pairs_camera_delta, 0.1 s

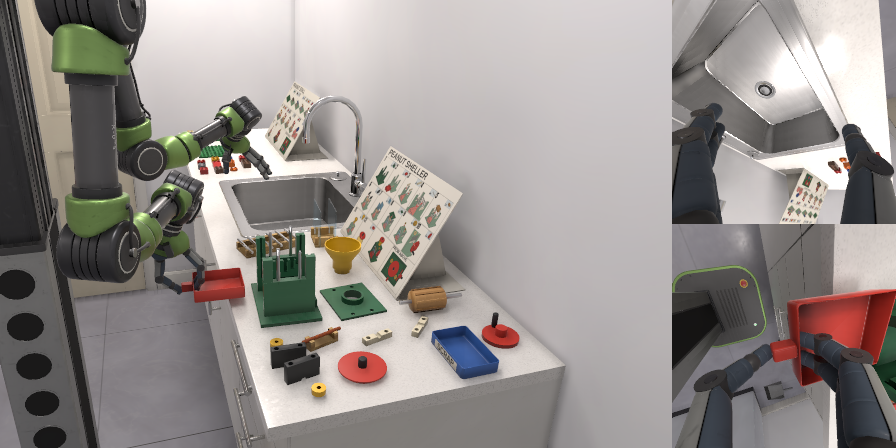R -348 143 1322, 23 86 45, 94 -32 13, 24, tips 0 -20 144, 12 21 146, -12 21 146. L -283 -165 1788, 18 70 69, -93 -10 35, 126, tips 0 75 145, 12 -74 147, -12 -74 147. Base. Camera 709, 3 -92 -39

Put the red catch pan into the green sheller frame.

R: position x=+34 y=+23 z=-33 rotation rx=-0.1 ry=+0.5 rz=+0.0 grip=-15 thumb thumb_x=+0 thumb_y=+23 thumb_z=-11 index index_x=+0 index_y=-21 index_z=-8 middle middle_x=+0 middle_y=-20 middle_z=-8 | L: position x=+0 y=+0 z=+0
